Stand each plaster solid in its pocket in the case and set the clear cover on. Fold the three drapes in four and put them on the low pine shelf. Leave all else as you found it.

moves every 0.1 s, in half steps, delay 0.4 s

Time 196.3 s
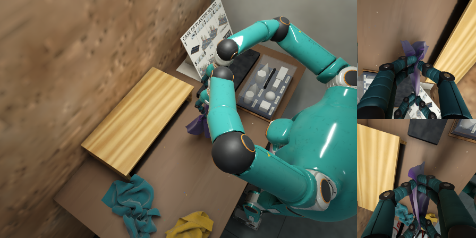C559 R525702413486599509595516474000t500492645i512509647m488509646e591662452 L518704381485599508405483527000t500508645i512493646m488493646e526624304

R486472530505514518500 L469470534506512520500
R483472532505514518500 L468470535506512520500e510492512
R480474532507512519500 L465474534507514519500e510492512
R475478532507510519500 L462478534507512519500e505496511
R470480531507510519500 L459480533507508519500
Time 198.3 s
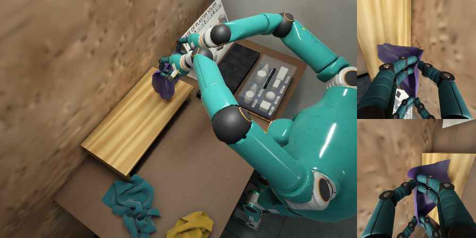C559 R492683449438567540557574464000t500492645i512509646m488509646e594661455 L474685419436566539444425536000t500508645i512493646m488493646e527629325

R450504529508498509500 L449504528507498512500
R451508531508500509500 L450504529509500511500
R451508531507500512500 L450504529508500509500
R450508529507500512500 L450506529506498510500
R451508531506500510500 L450508529506498510500
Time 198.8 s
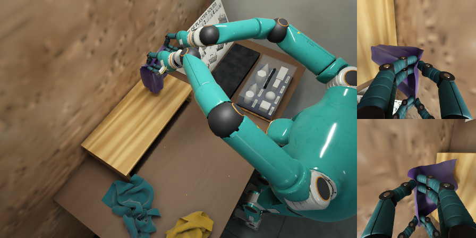C559 R478683457431557544548582469000t500492645i512509646m488509646e589664451 L461685428430557543452418531000t500508645i512493646m488493646e525637332

R451508531506500510500 L450506529506500510500
R450508529506500510500 L452506528506500510500
R460506523507500507500 L460504523508500509500
R471504518506500506500 L470504516506500506500
R485502510 L484500508
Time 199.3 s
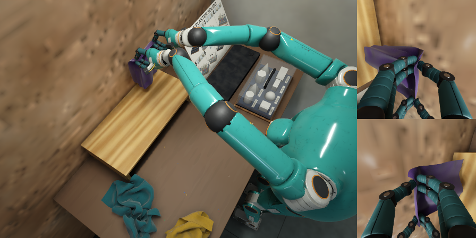C559 R465685465426548547540588474000t500492645i512509646m488509646e582668443 L447686436425547546460412526000t500508645i512493646m488493646e524649342

hold
hold
hold
hold
hold
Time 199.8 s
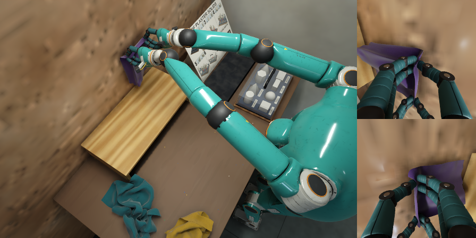C559 R456686471423541549535591478000t500492645i512509646m488508646e574671431 L438687442423541548465409522000t500508645i512493646m488493646e527665353

hold
hold
hold
hold
hold
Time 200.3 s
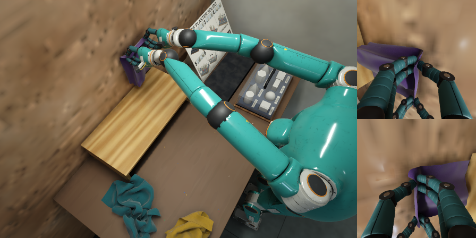C559 R456686471423541549535591479000t500492645i512509646m488508646e574671430 L438687442422541548466409522000t500508645i512493646m488493646e527665353

hold
hold
hold
hold
hold
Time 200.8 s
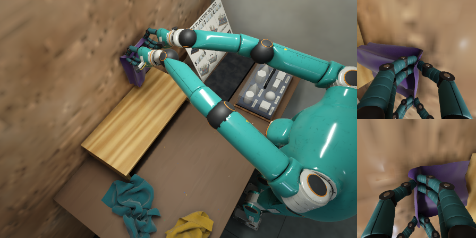C559 R456686471423541549535591479000t500492645i512509646m488508646e574671430 L438687442422541548466409522000t500508645i512493646m488493646e527665353

R503508501 L500508500
R503516501497500499500 L502518499
R506528501 L504530500499500498500
R508534497498500497500 L505532497498500497500
R512538497498500497500 L510536496498500497500
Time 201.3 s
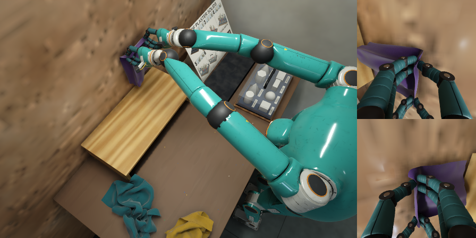C559 R456686471423541549535591479000t500492645i512509646m488508646e574671430 L438687442422541548466409522000t500508645i512493646m488493646e527665353

R515534493498500497500 L514532491498500497500
R521532492497500495500 L520530490497500495500
R525524487496500493500 L522526486496500493500
R526524486496500493500 L525526484496500493500
R525524484496500493500 L525524484496500493500e495470482
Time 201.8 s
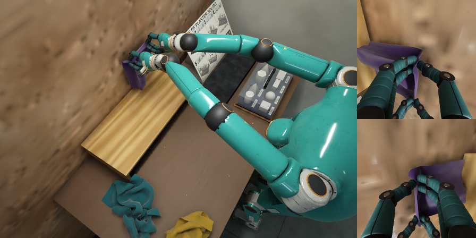C559 R458693470424543548536590477000t500492645i512509646m488508646e576675436 L440695441423543548464410523000t500508645i512493646m488493646e526664351

R525524484495500492500 L525524484495500492500e498472485
R525526487495500492500 L525524484495500492500
R525524487494500494500 L524524485496500493500
R524526485496500493500e515498516 L524524485496500493500
R524526485496500493500 L524528485495500492500
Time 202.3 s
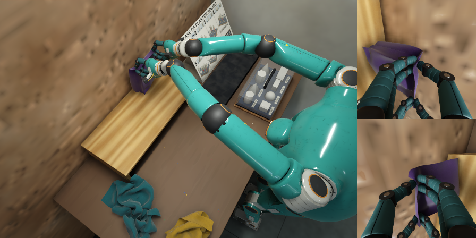C559 R464701467426549547541587474000t500492645i512509646m488509646e581677444 L446702438426548546459412526000t500508645i512493646m488493646e523657345

R524526485495500492500 L522526486495500492500
R523528488495500492500 L524528485496500493500
R523526488496498493500 L524526485496500493500
R524526485496498493500 L524526485496500493500
R524526485495500492500 L522526486496500493500
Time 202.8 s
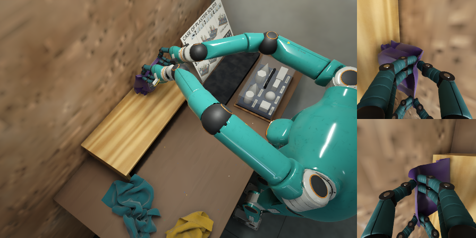C559 R471708462430555545547583470000t500492645i512509647m488509646e585677449 L453710433429555544453417530000t500508645i512493646m488493646e522653342

R524526485495502492500 L522526486495500492500
R524526485496500493500 L524526485495500492500
R524528485496500493500 L524528485496500493500
R523526488495500492500 L524526485496500493500
R523526488495500492500 L524526485495500492500
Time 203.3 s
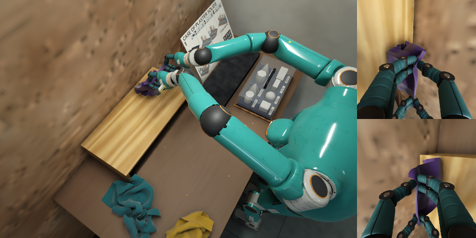C559 R477716458434562541553578467000t500492645i512509647m488509646e588679453 L459717429433562542448421533000t500508645i512493646m488493646e521651339

R524526485496500493500 L522526486495500492500
R524528485496500493500 L522528486496500493500
R522526486496500493500 L524526485496500493500e502496499
R524524485495500492500 L524526485495500492500
R525526487495500492500 L524526485495500492500
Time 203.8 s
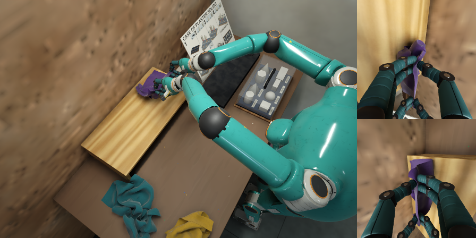C559 R483723455438568539557573464000t500492645i512509647m488509646e590682455 L465724425437567539443426536000t500508645i512493646m488493646e520651338

R525528487495500492500 L524528485495500492500
R524524485495500489500 L524524485494500490500
R525522484495500489500 L525522484494500490500
R525522484494500490500 L525524484494500490500
R521518489495500492500 L520518487495500492500
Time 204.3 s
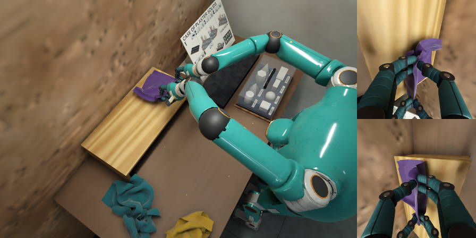C559 R490731450443574535563567460000t500492645i512509647m488509646e593684457 L473732421443574535437433539000t500508645i512493646m488493646e520651337

R514512491496500493500 L514512491496500493500
R507508496 L507508496
hold
hold
hold
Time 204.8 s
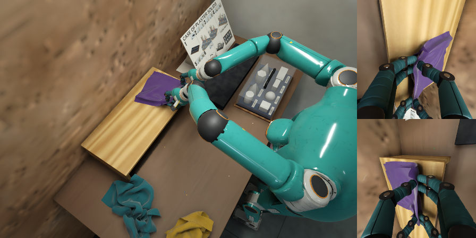C559 R497737446450581532568559457000t500492645i512509647m488509646e594685458 L479738417450581531432441543000t500508645i512493646m488493646e519651335

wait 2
Rt500524486i500481490m500482491 Lt500477487
Rt500514491i500489494m500490495 Lt500487492i500509495m500509494
Rt500494498i500506498m500506499 Lt500506499i500492500m500492499
Rt500480500i500517500m500518500 Lt500519501i500481501m500481500
Rt500478501i500519501m500521501 Lt500522501i500479501m500479501
Rm500515501 Lt500517501m500485501
Rt500493501 Lt500507500i500493500
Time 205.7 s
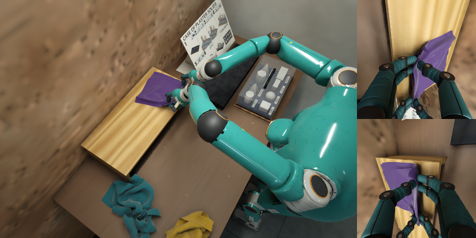C559 R498738445451582531569558456000t500492645i512510646m488509646e594686458 L480739416451582530431442543000t500508644i512493645m488492646e519651335

Rt500499500i500502500
Lt500499500
hold
Lm500501500
hold
hold
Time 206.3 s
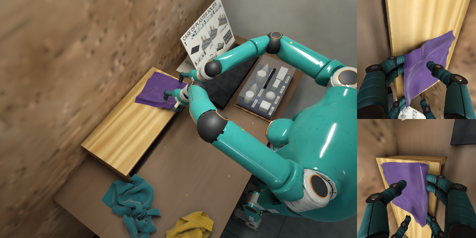C559 R498738445451582531569558456040t500471645i512528647m488528646e594686458 L480739416451582530431442543040t500529645i512472646m488472646e519651335

R503498498 L503498498
R508498495 L508498495
R512496493 L512496493
R515494490 L515494490
R518492491 L516492488499500498500
R517492489 L516492488e505482492
R514490491499500498500 L514488491501500497500e505482492
R513484494498500497500 L510486494500502496500
R510482496498500497500 L508482495498502497500
